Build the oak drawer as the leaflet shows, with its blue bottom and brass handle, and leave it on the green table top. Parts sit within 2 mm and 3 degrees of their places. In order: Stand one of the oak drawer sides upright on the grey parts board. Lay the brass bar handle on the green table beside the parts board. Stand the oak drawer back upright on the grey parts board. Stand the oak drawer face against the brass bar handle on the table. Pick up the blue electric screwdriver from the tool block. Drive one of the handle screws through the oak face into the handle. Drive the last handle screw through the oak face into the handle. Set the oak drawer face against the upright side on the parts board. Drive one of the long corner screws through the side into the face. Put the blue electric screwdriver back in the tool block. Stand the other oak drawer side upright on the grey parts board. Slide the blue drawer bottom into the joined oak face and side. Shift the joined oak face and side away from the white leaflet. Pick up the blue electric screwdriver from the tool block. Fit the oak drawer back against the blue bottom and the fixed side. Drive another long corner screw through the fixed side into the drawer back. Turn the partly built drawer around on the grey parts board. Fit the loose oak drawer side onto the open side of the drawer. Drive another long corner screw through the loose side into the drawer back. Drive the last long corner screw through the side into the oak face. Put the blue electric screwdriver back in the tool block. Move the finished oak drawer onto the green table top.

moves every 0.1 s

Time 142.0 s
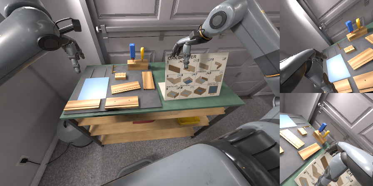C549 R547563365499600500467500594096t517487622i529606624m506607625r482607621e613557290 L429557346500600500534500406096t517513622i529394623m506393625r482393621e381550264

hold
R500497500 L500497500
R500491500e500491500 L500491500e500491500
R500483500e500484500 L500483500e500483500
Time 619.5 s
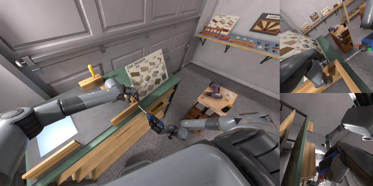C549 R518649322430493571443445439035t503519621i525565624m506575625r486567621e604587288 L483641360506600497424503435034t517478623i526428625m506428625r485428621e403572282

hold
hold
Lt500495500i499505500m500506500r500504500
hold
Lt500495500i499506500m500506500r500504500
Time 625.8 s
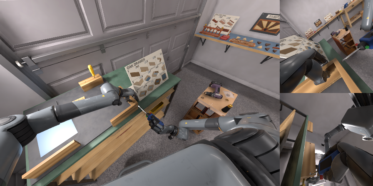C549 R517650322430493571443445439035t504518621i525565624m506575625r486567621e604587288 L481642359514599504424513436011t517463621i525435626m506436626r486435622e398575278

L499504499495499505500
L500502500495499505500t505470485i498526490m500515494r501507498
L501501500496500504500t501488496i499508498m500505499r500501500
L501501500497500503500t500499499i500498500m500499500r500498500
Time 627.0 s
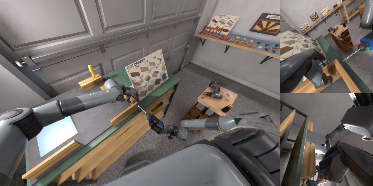C549 R518650322430493571443445439035t504518621i525565624m506575625r486567621e604587288 L482641359507600497424503435036t517480623i526427625m506427625r485427621e402572282

L499481499i500501500m500501500r500501500
L499475499
L500476500
L500483500e497489501
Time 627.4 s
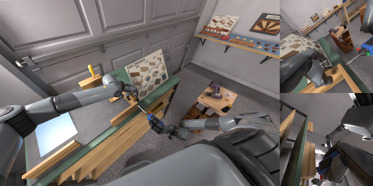C549 R518650322430493571443445439035t504518621i525565624m506575625r486567621e604587289 L482632359507600497424503435034t517479624i526428625m506428625r485428621e400568282

L501491499
hold
hold
L499500500
Rr501494498
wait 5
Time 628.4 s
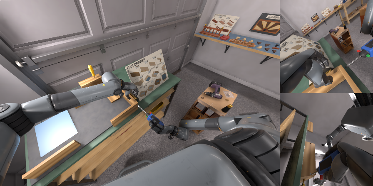C549 R518650322430493571443445439035t504518621i525565624m506575625r486566621e604587288 L482630359507600497424503435034t517479624i526428625m506428625r485428621e400566282

hold
L504499496t500505500i500495500m500495500r500495500
L508499491t500510500i501490500m500489500r499489500
L515500485t500515500i501485500m500485500r499485500
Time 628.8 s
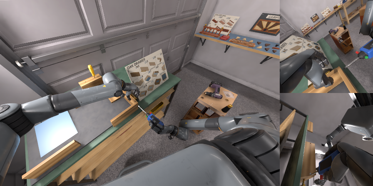C549 R518650322430493571443445439035t504518621i525565624m506575625r486566621e604587288 L484630357507600497424503435043t517483624i526423625m506423625r485423621e400566282

L520500479t500515500i501486500m500486500r499486500
L524499475r499491500
L526498473
L526499473
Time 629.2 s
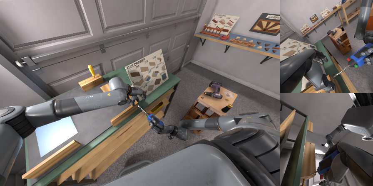C549 R518650322430493571443445439035t504518621i525565624m506575625r486566621e604587289 L495629346506600497424503435071t517497624i528410625m506410625r483409621e400569282

L526499473
L525500474e506507502
L524501476e508507503
L519505481e508509502
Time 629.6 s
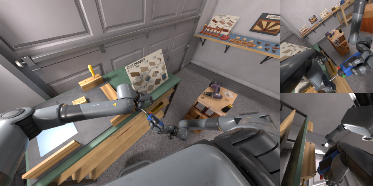C549 R518649322430493571443445439035t504518621i525565624m506575625r486566621e604587289 L506630336506600497424503435072t517498624i528410625m506409625r483409621e403573282

L513509486
L507514492
L502518497
L500518500
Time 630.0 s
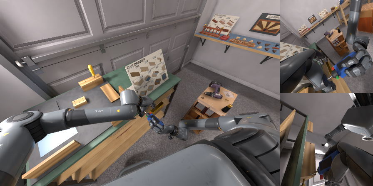C549 R518649322430493571443445439035t504518621i525565624m506575625r486566621e604587289 L508636333506600497424503435072t517498624i528410625m506409625r483409621e405577282

L500516500
L500513500
L500508500
L500504499
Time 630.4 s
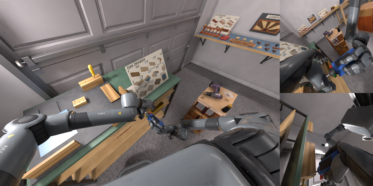C549 R518649322430493571443445439035t504518621i525565624m506575625r486566621e604587289 L508641333506600497424503435072t517498624i528410625m506409625r483409621e406580281

L500501499
hold
hold
hold
hold
L500499500
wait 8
L499503500
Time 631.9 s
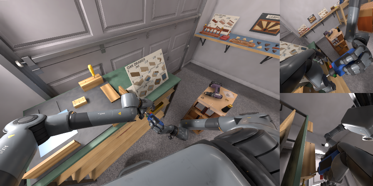C549 R518649322430493571443445439035t504518621i525565624m506575625r486566621e604587289 L508641333507600497424503435072t517498624i528410625m506409625r483409621e406580281

L499507500
L499511500
L500512500
L499511500
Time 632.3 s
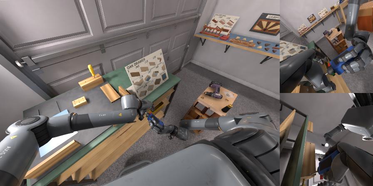C549 R518649322430493571443445439035t504518621i525565624m506575625r486566621e604587289 L508644333507600497424503435072t517498624i528410625m506409625r483409621e407582280

L499509500
L499505500
hold
L500500500
hold
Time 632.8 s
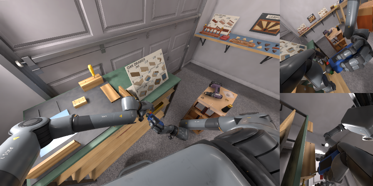C549 R518649322430493571443445439035t504518621i525565624m506575625r486566621e604587289 L508647333507600497424503435072t517498624i528410625m506409625r483409621e407584280

hold
L498499498
L497499497
L496500497
L497500497
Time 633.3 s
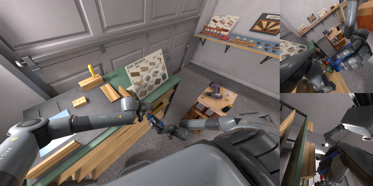C549 R518649322430493571443445439035t504518621i525565624m506575625r486566621e604587289 L507647333507600497424503435072t517498624i528410625m506409625r483409621e406584279

L497500496
L497500496
L496500496
L496500496
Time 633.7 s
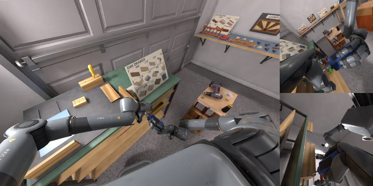C549 R518649322430493571443445438035t504519621i525565624m506575625r486567621e604587289 L506647331507600497424503435073t517498624i528406624m506409625r483409621e405584278

L496500496i500505500
L497500497
L498500498i500502500
hold
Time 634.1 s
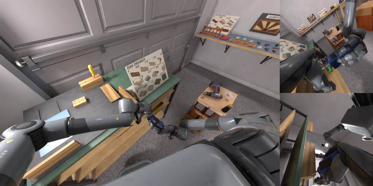C549 R518649322430493571443445438035t504519621i525565624m506575625r486567621e604587289 L505647330507600497424503435073t517498624i528408624m506409625r483409621e404584277

hold
Li500504501
hold
Li500505501
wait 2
Li499505500
Li499506500
L501500501
L503498502
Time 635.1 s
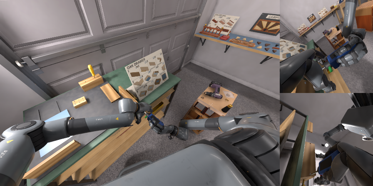C549 R518649322430493571443445438035t504519621i525566624m506575625r486567621e604587289 L505647330507600497424503435072t517498624i528409625m506409625r483409621e404584277

L504492503
L504485503e502490507
L501476503e497484507
L497469504t500498500i500503500m500502500r500502500e494480506
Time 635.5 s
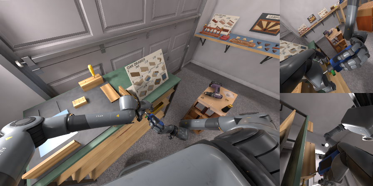C549 R518650322430493571443446439035t504518621i525565624m506575625r486566621e604587289 L506643332506600497424503435070t517498624i527413625m506409625r483409621e404580280

L490466507t500492500i499507500m500508500r501508500
L484468512t500488500i499512500m500512500r501512500
L479478516t500488500i499512500m500512500r501512500
L476488519t500489500i499507500m500512500r501512500
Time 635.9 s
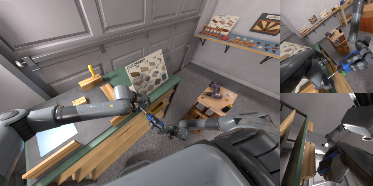C549 R518650322430493571443445439035t504518621i525565624m506575625r486566621e604587289 L500629337507600497424503435048t517487624i526425625m506420625r484420621e400571280

L473496522t500490500i499506500m500506500r500505500
R499499499 L471501524t500492500i500503500m500506500r500505500
R497499498 L471504524t501493499i499507499m500504499r500504500
R497499498 L472504524t500501500i500501500m500502500r500502500
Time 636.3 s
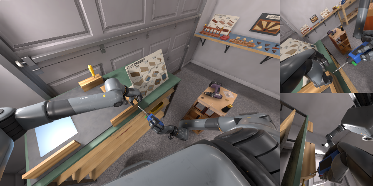C549 R517650322430493571443445439035t504518621i525565624m506575625r486566621e604588288 L488629346507600497424503435030t517477624i526431625m506429625r485428621e396567279

R497499498 L476505520t500496499i500502499m500502499r500502500
R498499498 L481506516t500501500i500498500m500501500e499494501
L488509510i500498500m500501500e500500500
L494512504m500499500e501504500
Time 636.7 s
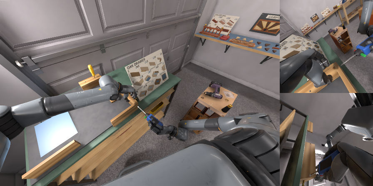C549 R516649321430493571443445439035t504518621i525565624m506575625r486566621e604588288 L480632354507600497424503435029t517476623i526431624m506431624r485430621e396566279

L498512500m500499500
R499499500 L499510499
L500507499
L500505499
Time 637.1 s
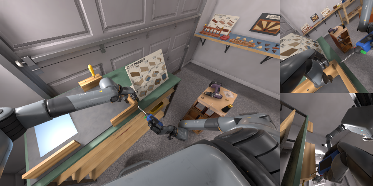C549 R516649322430493571443445439035t504518621i525565624m506575625r486566621e604588289 L479635354507600497424503435030t517477623i526430624m506430624r485430621e396567279

hold
hold
Lm500499502
hold
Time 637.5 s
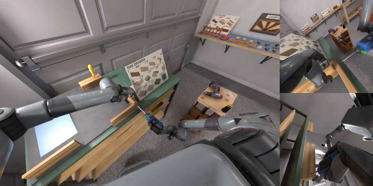C549 R516649322430493571443445439035t504518621i525565624m506575625r486566621e604588289 L479635354507600498424504435030t517477623i526430624m506431623r485430621e396567279

R500499500
Lm500498502
hold
L499505498m500497502
L498509498
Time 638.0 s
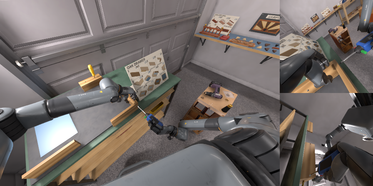C549 R516649322430493571443445439035t504518621i525565624m506575625r486566621e604587289 L479635354507600498424504435029t517477623i526430624m506431624r485430621e396567279

L497512497
L497515497m500496503
L496518496
L495521496m500496504
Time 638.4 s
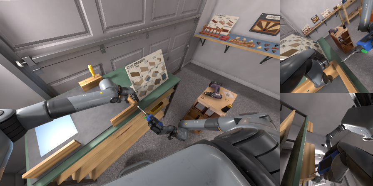C548 R516649322430492571443446439035t504518621i525565624m506575625r486566621e604588289 L479636355508600500424506436029t517477623i526430624m506431623r485430621e396568279

L495524496m500495504
L495524496
Lm500494505
L495524496
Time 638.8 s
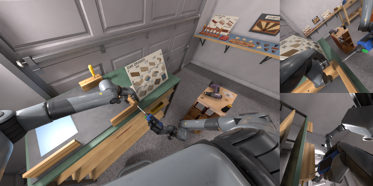C548 R516649322430492571443446438035t504518621i525565624m506575625r486566621e604588290 L479636355509600502424508436029t517477623i526430624m506431623r485430621e395569279

Lm500494505
Li500499501
Lm500493506
hold
Li500499501m500492506
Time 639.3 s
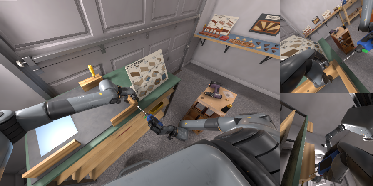C548 R516649322430492571443446438035t504518621i525565624m506575625r486566621e604588290 L479636355509600502424508436029t517477623i526430625m506431623r485430621e395569279

hold
Lm500491506
R499502505 L496526495
R499503507 L496526494m500491506
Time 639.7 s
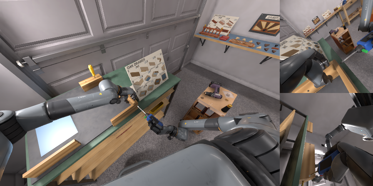C548 R516649322430492571443446438035t504518621i525565624m506575625r486566621e604588290 L479636355509600502424508436029t517477623i526430625m506431624r485430621e395569279

R498502507
R498501506 L497527494m500491506
R497501506
R497501506 Li500499500m500490506
